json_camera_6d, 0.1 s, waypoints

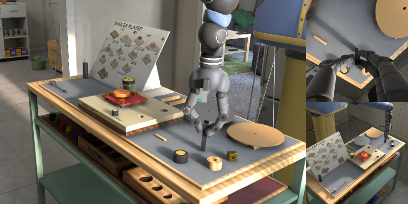R 150 71 1057, -3 94 33, 95 13 -29, 6, tips 0 -15 176, 15 13 178, -15 14 178. Base. Camera 500, 3 -94 -33
{"arm": {"position": [0.150, 0.071, 1.057], "rotation": [0.320, -0.309, 0.895, 0.947, 0.131, -0.294], "gripper": 0.006, "thumb": [0.000, -0.015, 0.176], "index": [0.015, 0.013, 0.178], "middle": [-0.015, 0.014, 0.178]}, "base": [0.000, 0.000, 0.000]}

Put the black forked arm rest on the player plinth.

{"arm": {"position": [0.150, 0.070, 1.057], "rotation": [0.313, -0.312, 0.897, 0.949, 0.123, -0.289], "gripper": 0.000, "thumb": [0.000, -0.006, 0.172], "index": [0.015, 0.005, 0.175], "middle": [-0.015, 0.007, 0.175]}, "base": [0.000, 0.000, 0.000]}
